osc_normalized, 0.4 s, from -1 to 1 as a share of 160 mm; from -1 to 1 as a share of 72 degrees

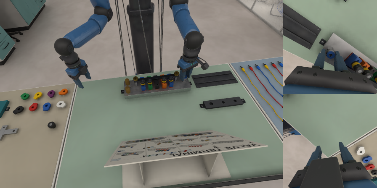R 337 -328 87, 0 0 -100, 92 -40 0, 60. L 323 228 65, 0 0 -100, 48 -88 0, 31. Base. Camera 870 23 659, -60 -5 -80, 1 100 -7

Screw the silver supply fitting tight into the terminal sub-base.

[0.000, 0.000, 0.000, 0.000, 0.000, 0.000, -0.28, 0.001, 0.001, -0.002, 0.000, -0.001, 0.710, 0.35, 0.000, 0.000, 0.000]
